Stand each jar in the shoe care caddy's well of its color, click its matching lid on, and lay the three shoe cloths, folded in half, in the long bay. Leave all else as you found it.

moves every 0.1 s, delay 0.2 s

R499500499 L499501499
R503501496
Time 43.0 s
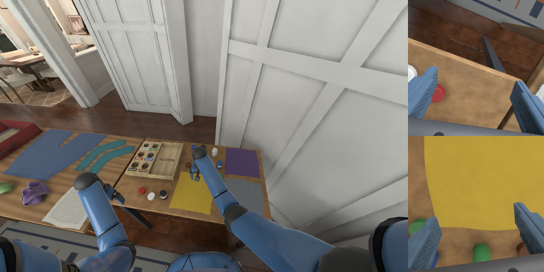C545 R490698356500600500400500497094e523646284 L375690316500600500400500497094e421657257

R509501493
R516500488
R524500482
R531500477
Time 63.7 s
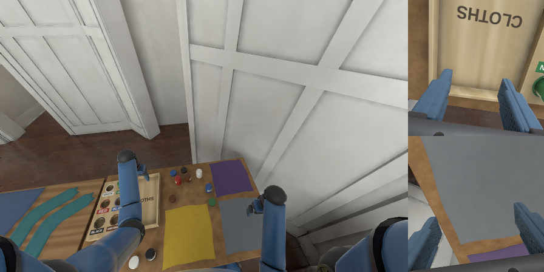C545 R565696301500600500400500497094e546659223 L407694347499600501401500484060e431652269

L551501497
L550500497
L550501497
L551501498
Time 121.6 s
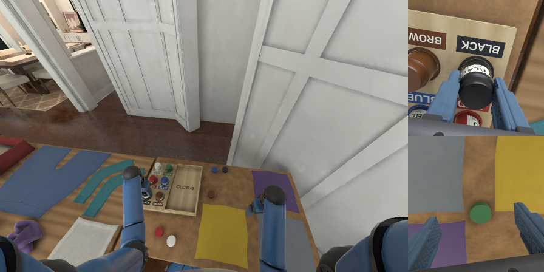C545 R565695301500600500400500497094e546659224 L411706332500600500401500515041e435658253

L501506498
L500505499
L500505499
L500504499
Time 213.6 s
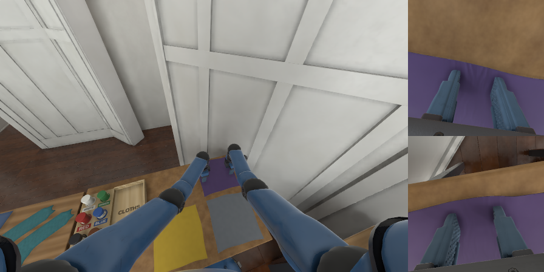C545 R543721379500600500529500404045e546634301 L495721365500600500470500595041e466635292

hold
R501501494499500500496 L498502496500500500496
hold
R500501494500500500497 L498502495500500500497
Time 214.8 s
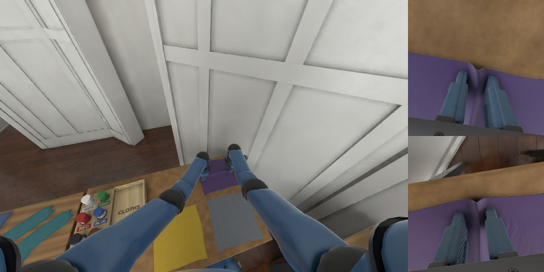C545 R543721379500600500530500405027e546634301 L495721365500600500471499596025e466635292

hold
R501502493499500500496 L499502496500500500496
R501501493
L498503496499500500497
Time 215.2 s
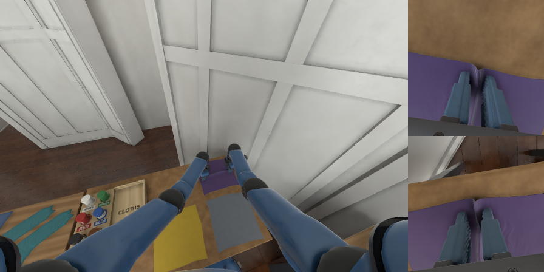C545 R543721379500600500530500405019e546633302 L495721365500600501471499596019e466635292

R501502493500501500497
L498502495500500500500
hold
R501502493499500500494 L499502495500500500494
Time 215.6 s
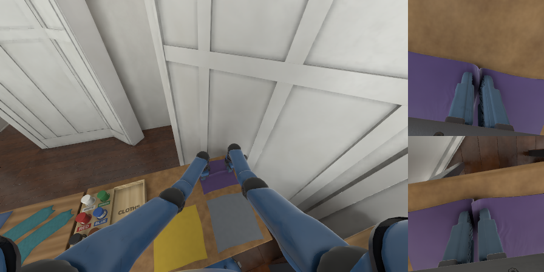C545 R543721379500600500529500404013e546633302 L495721365500600500470500596013e466634293

R501502493499500500494 L499502495500500500494
L499502496500500500495
hold
R500501494
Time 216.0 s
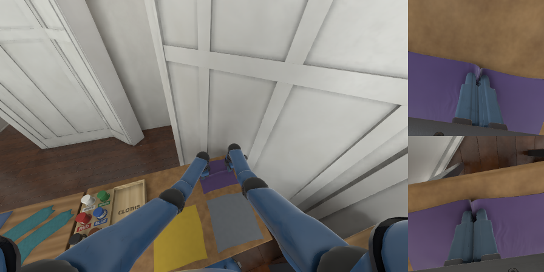C545 R543721379500600499529499404005e546633302 L495721365500600500470499596004e466635292

hold
L499503495
hold
L499502495
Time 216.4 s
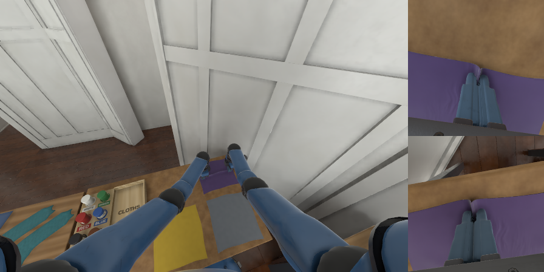C545 R543721379501600499529499404004e546633302 L495721365499600500470499595002e466635292

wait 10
L498503495
hold
L499502495
hold
hold
hold
hold
L498503495
hold
hold
L499502495
hold
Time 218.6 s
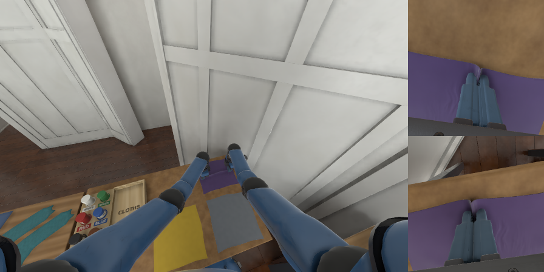C545 R543721379501600499529499404004e546633302 L495721365499600501470499595002e466635292

hold
hold
hold
hold
L498503495
hold
hold
L499502495
hold
hold
hold
hold
hold
L498503495
hold
hold
L499502495
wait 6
R500498495 L499500495
R500495495501500501500 L499496495499501500500
R500489496501500501495 L499490496
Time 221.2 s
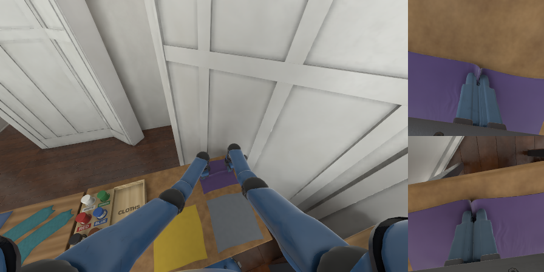C545 R543721379501600499529499404004e546633302 L495721365499600501470499595002e466635292

R501483496 L499484497
R500479495 L499480497
R500479496 L499479497
R500479497 L499479497
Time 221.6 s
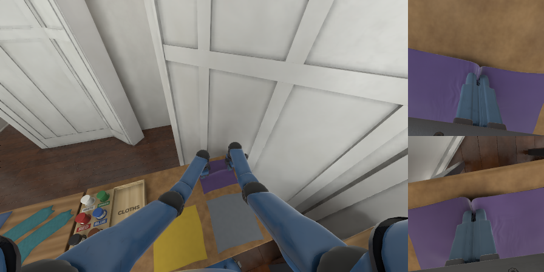C545 R543717378500600500529500404003e546636298 L495717364499600500471500596002e465637289

R500479499 L500479498
R499479501500497500500 L501479496500497500500
R498478503500494500500 L502479493500494500500
R497478506500490500500 L503479490500490500500
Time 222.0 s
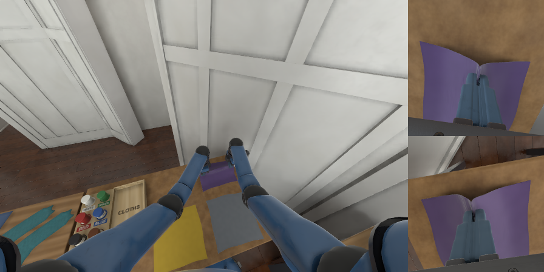C545 R543706379500600500529500404002e547638296 L495706364500600500470500596002e464639288

R495478509500486500500 L504479487500486500500
R493479508500484499500 L505480484500484500500
R492478508500483499500 L506480484500484500500
R491479505500483500500 L506480483500484500500
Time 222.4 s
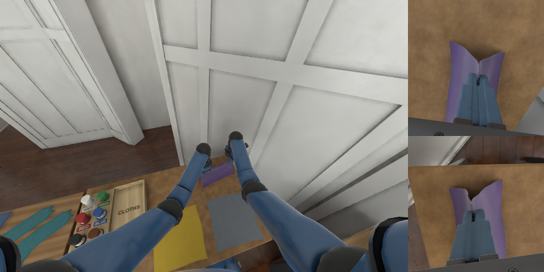C545 R542698382500600500543500410002e546635299 L496698361500600500457500590002e464641284

R489480502500484500500 L506481481500484500500
R489483499500486500500 L505484481500485500500
R489486498500488500500 L504487483500487500500
R491490497500491500500 L503491486499491500500
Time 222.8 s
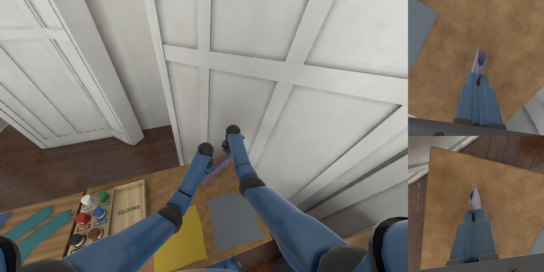C545 R537688385500600500566500425002e544632302 L499688352500600501434499575002e464644279

R494493497500493500500 L502494490499494500500
L501497495500497500500
hold
hold
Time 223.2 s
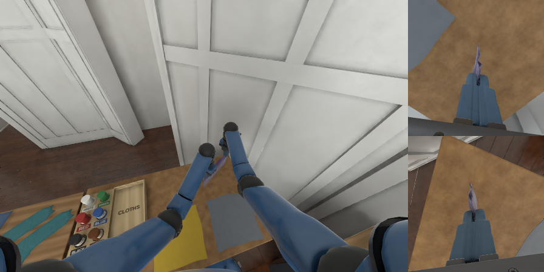C545 R533684385500600500575499434002e542631303 L500684348500600500425500566002e464646276

hold
hold
hold
R500500497 L500500498500499500500
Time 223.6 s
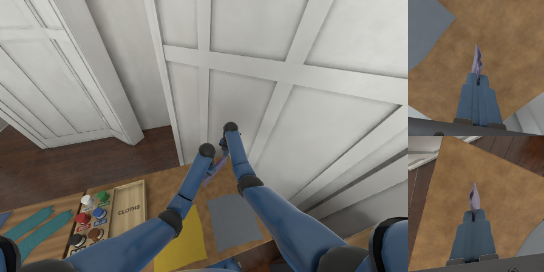C545 R533684385500600500575500434002e542631303 L500684348500600500425500566002e464646276

hold
hold
hold
hold
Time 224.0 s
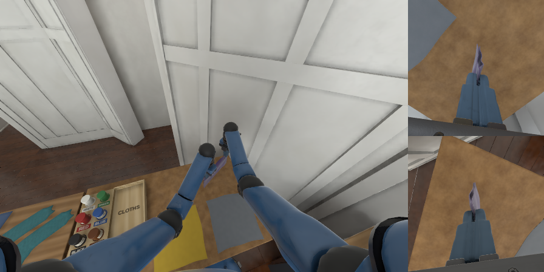C545 R533684385500600500575499434002e542631303 L500684348500600500425500566002e464646276

hold
hold
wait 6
B500500504
B500500511
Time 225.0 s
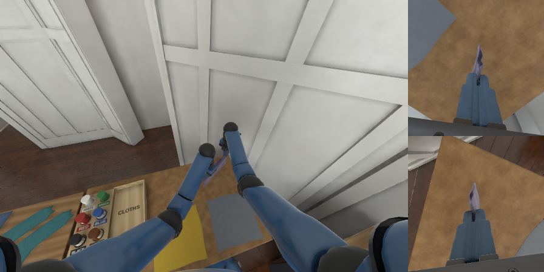C545 R533684385500600500575499434002e542631303 L500684348500600500425500566002e464646276

B500500521
B500500530
B500501539
B500501547
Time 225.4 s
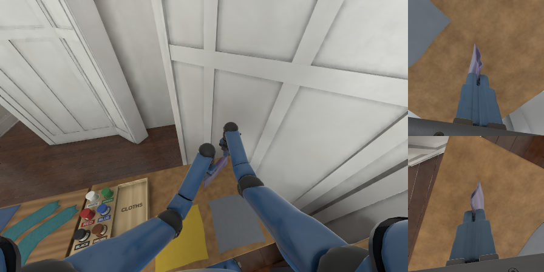C545 R533684385500600500575500434002e541631303 L500684348500600500425500566002e464646276

B499501555
B499501561
L499500498 B500501567
B500500572
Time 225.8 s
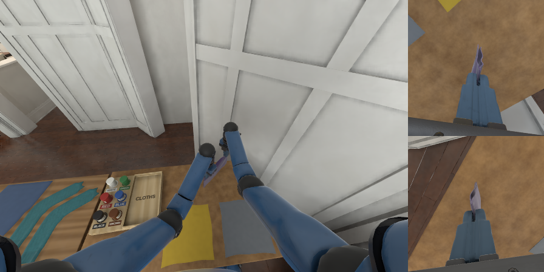C545 R533684385500600500575499434002e544631301 L500684347500600500425500566002e466646277

B499500575
B499501577
B500501579
B500501580
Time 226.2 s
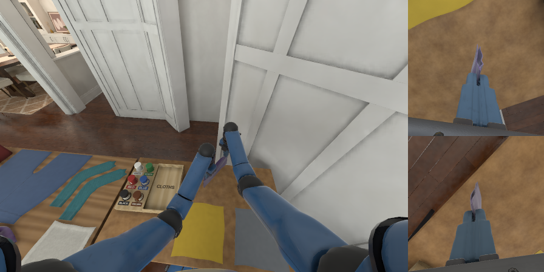C545 R533684385500600499575499434002e542631302 L500684347500600500425500566002e464646276

B499501579
B497501579
B496502577
B498502571
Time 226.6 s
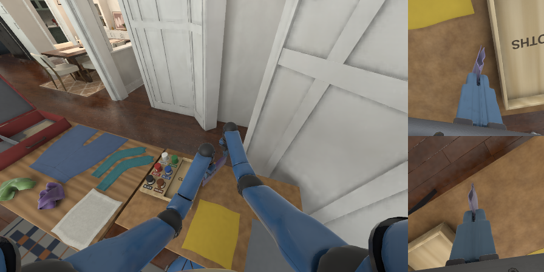C545 R531684386500600500575500434002e541631303 L498684349500600500425500566002e463647279

R491500501501499499500 B501501565
B502501558
B502500550
B501500541
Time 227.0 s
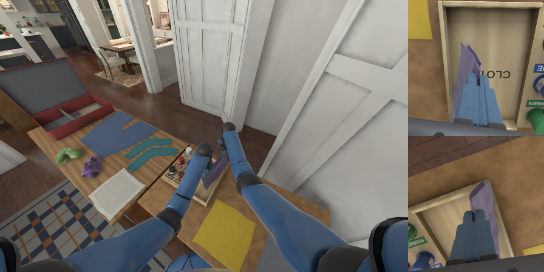C545 R530684388501600500576500435002e540630306 L497685350500600500425500566002e462647280

B500500533
R500505506 B500500526
B500500518
B501500509
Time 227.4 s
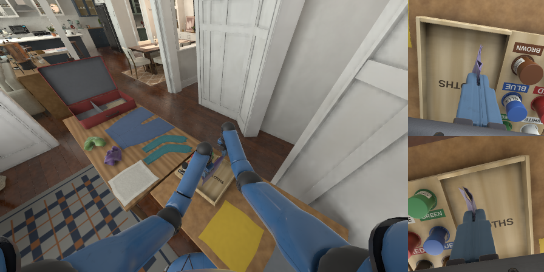C544 R529683392500600501576501434002e535628315 L496684355500600501425499566002e458646288

hold
hold
hold
hold
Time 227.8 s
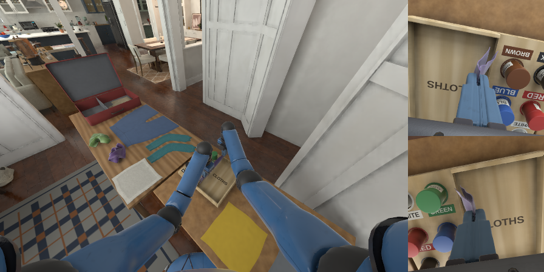C544 R530684391500600500576500434002e537627313 L496685354500600500425500566002e459646285

hold
hold
hold
hold
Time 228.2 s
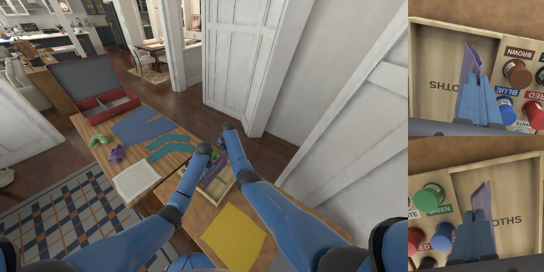C544 R529684392500600501576500434002e536628313 L496684354500600500425500566002e459646286

hold
hold
hold
hold
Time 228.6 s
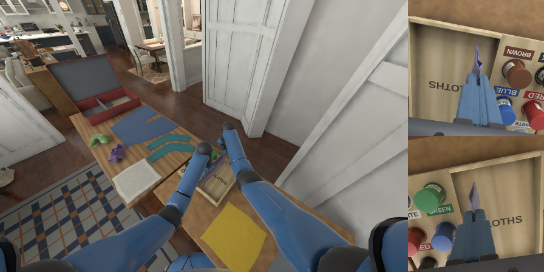C544 R529684391500600501576500434002e536628313 L496684354500600500425500566002e459646286

hold
hold
hold
hold
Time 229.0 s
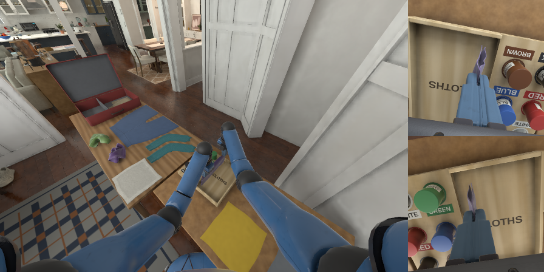C544 R529684391500600501576500434002e536628313 L496684354500600500425500566002e459646286

hold
hold
hold
hold
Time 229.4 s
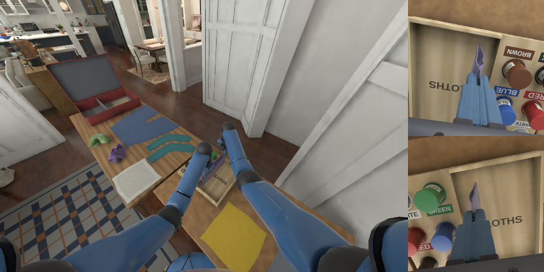C544 R529684391500600501576500434002e536628313 L496684354500600500425500566002e459646286

hold
hold
hold
hold
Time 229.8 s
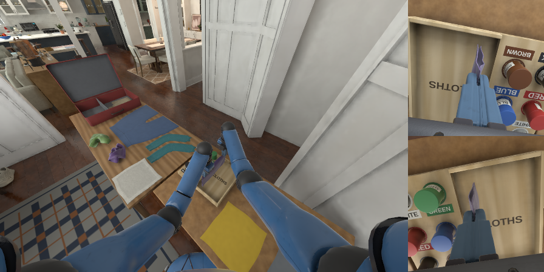C544 R529684391500600501576500434002e536628313 L496684354500600500425500566002e459646286

hold
hold
hold
hold
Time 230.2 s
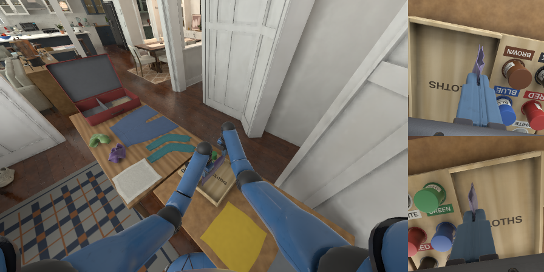C544 R529684391500600501576500434002e536628313 L496684354500600500425500566002e459646286

hold
hold
hold
hold
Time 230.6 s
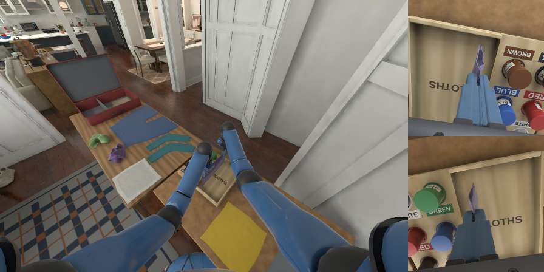C544 R529684391500600501576500434002e536628313 L496684354500600500425500566002e459646286

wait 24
R497504504 L497504503
R495507506500501500500 L495506505500501500500
R493510509 L494509507
R492513510 L493512509
R493516510500499500500 L494515508
R496519507 L497518505500499500500
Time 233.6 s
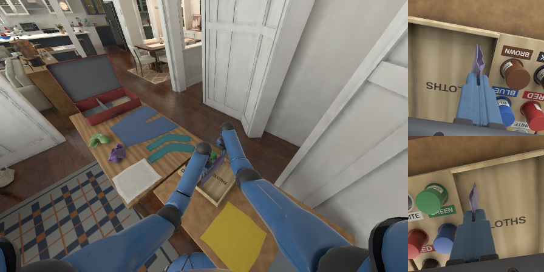C544 R528686393500600501575500434002e535625315 L495686356500600500425499566002e458645287

R503518501 L504518498
R509517495 L510517492
R513517491502500502500 L512517489502500501500
R513518490503500504500 L512517489503500503500
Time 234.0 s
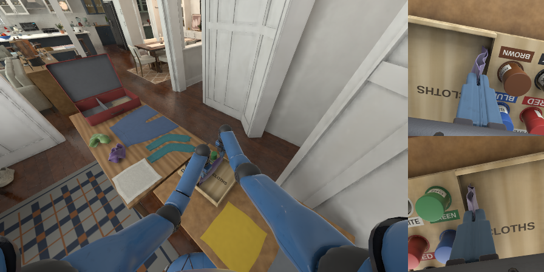C544 R527693394500600500575500434002e535622317 L494693357500600500425500566002e458645286

R512518490504500504500 L512517490504500504500
R512518491504500504500 L512517490504500505500
R511519491504500505500 L511518490504500505500
R511518492504500505500 L512518490504500505500
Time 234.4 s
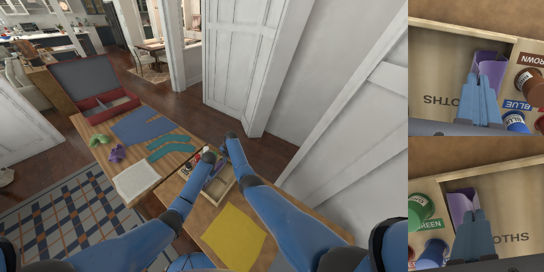C544 R532699390496600504575505434002e539633309 L499699353496600504425495566002e460648282

R511518491504500505500 L512517490504499505500
R512518491504500505500 L511517490504499505500
R512518491505500505500 L511517490505500505500
R512517491505500505500 L511517490505500505500
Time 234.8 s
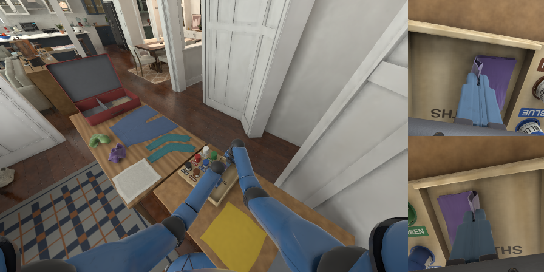C544 R538707385488599511574516435002e544641300 L506707347488599511426484565002e463649278

R510515492504499505500 L510515491503500504500
R508513494503500504500 L508512493503500503500
R506511495502500502500 L506510495502500502500
R504508497501500501500 L503508497501500502500
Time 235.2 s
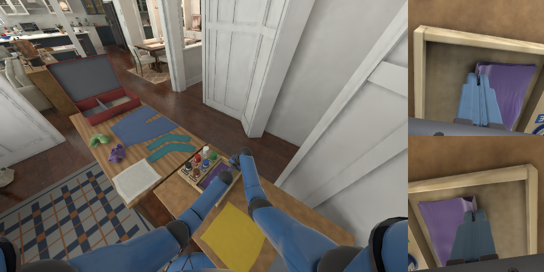C544 R543713381481597517573525436002e548646293 L510713343481597517427475564002e467649275

R501505499501500501500 L501504499
hold
L499501501
hold
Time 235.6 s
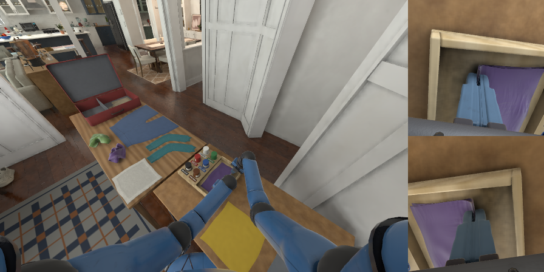C544 R546716379478595520572530437002e549648290 L513717341478595519428470563002e469648274

hold
hold
L498502502
L498502503
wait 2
R502503499499500500500 L501502499
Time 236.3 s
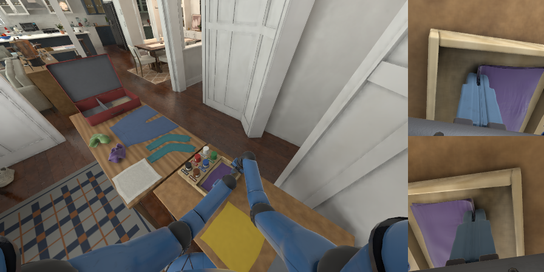C544 R546716379478595520572530438002e549648289 L513717341478596519428471563002e469648274

R504503497499501500520 L503503497500501500520
R503502498 L502501498
L500500499
R499501501
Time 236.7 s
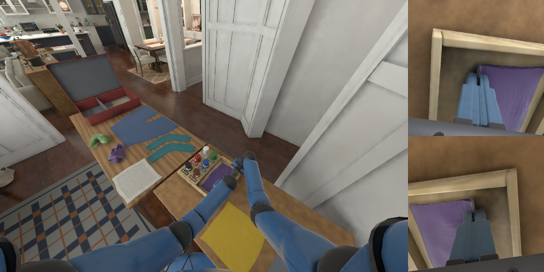C544 R547717378478595520572530437002e549648289 L514717341478596520428471563002e469648274

R499500501 L499500501
R500498501 L500498500
R501495499499500499500 L501495499
R502491498498500498500 L502491498499500498500
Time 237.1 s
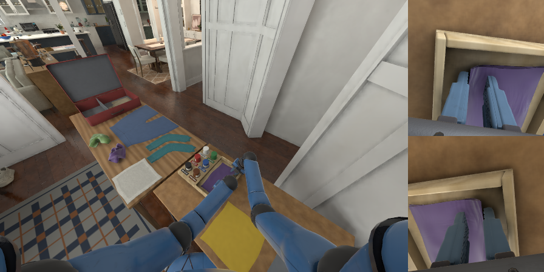C544 R547716377478595520571530437022e549649289 L514716340478596520429470564022e469648274

R502489498497500497500 L502488498497500497500
R502486499495500494500 L502485498495500494500
R501484499493500492500 L501484499493500492500
R500484501492500491500 L499485500491500491500
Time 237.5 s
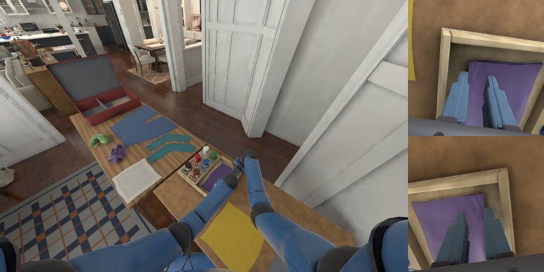C544 R548712376480596517572526436022e549649288 L515712339480596518428473564022e468649273

R499487501491500490500 L499487501491500490500
R499491501492500491500 L499490501492500491500
R499494501494500493500 L499494501494500493500
R499497501496500496500 L499497501496500496500
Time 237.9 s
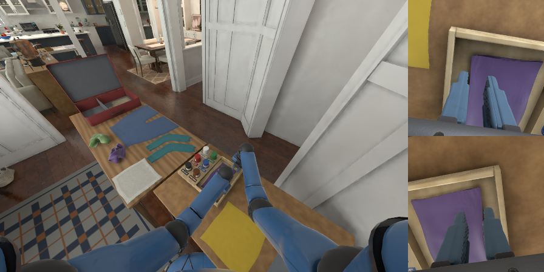C544 R549705376493600506574509434022e547646294 L516705339493600506426491566022e465649275

hold
hold
hold
hold
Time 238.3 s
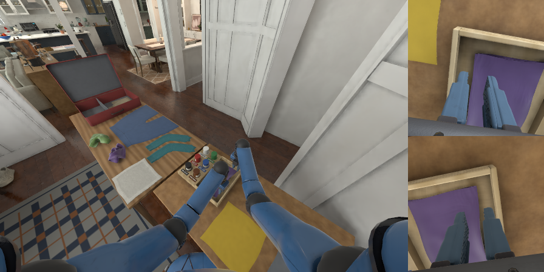C544 R549702376500600500575500434022e545643297 L516702339500600500425500567022e464649277

R499502502 L499502501
R498503503
R498503505
hold
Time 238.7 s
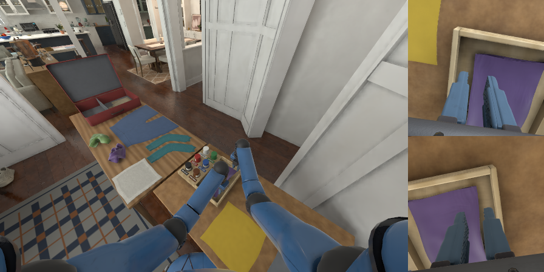C544 R549703376500600500575500434022e545643297 L516703339500600500425500566022e464649277

hold
hold
R500502497500501500528 L498501499500501500528
R502502492500503499500 L496502497500503500500
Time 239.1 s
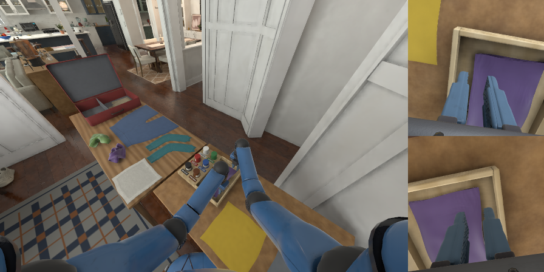C544 R549703377500600500575500434022e545643298 L516703339500600500425500566022e464649277

R503502488500505499500 L495502494500505500500
R504501484500507500500 L494502493500508500500
R505502479500510500500 L494501492500510500500
R506502475500512500500 L493502490500512500500
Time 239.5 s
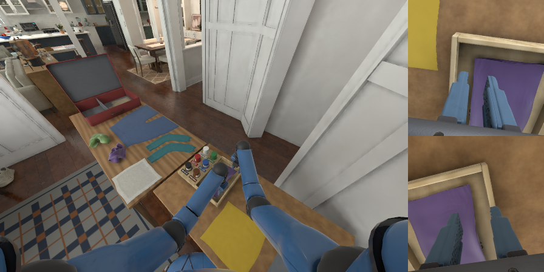C544 R550703372500600500571500429045e545645294 L514703336500600500429500571026e463650275

R507503470499514500500 L492502489500514500500
R508503467499515500500 L491502488500515500500
R507502465500516500500 L492502488500516500500
R506502463500516500500 L493503488499516500500
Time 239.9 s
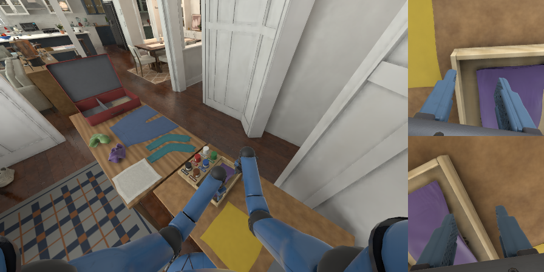C544 R553703360500600500556500417050e546651283 L512703332500600501444499583050e460652271

R506503462499517500500 L493502488499516500500
R505503462499517500500 L494502489500517500500
R503502462499516500500 L495503489500517500500
R503502462500516500500 L496503489500516500500
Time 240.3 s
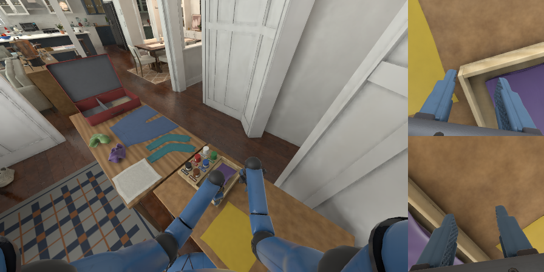C544 R556704343500600500533500406050e547657268 L509703326500600500467500594050e457655266

R502502462500516499500 L497502490500516500500
R501503461499517499500 L498502490500516500500
R500503461499517500500 L499502490499517500500
R499502461499516500500 L499503490499517500500
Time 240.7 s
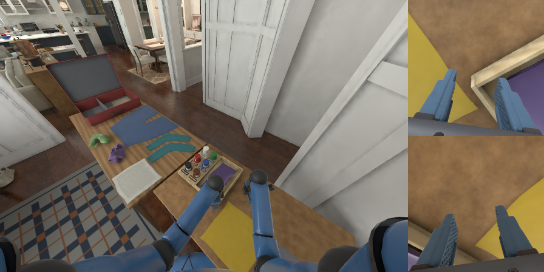C544 R558704325500600501509501400050e545660251 L508704321500600501492499600050e454656262

R498502461500516500500 L500502490500516500500
R497502461500516500500 L501502489500516500500
R496502462499516500500 L503502489500516500500
R496502462499517500500 L503502489500516500500
